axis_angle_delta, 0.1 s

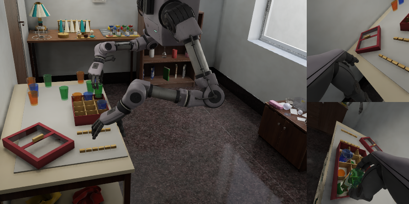R 309 -297 144, 0 0 -100, 50 86 0, 48, tips 15 14 124, 23 78 125, 5 78 125, -12 42 56, -28 40 51. L 349 320 193, 0 0 -100, -96 28 0, 96, tips 15 12 123, 26 -105 124, 5 -106 125, -16 -106 122, -40 -102 103. Base. Camera 524 1327 862, -30 -84 -45, -95 31 6

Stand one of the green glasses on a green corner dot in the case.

right position: 0.0 0.1 -2.6; rotation: 0.31 -0.93 0.19 0.1; gripper: 3.4; thumb: 0.1 1.5 -0.2; index: 0.0 -0.7 -0.1; middle: 0.0 -0.7 -0.2; ring: 0.0 0.0 0.1; little: 0.0 0.0 0.0
left position: 0.0 0.0 0.0
base: 0.0 0.0 0.0
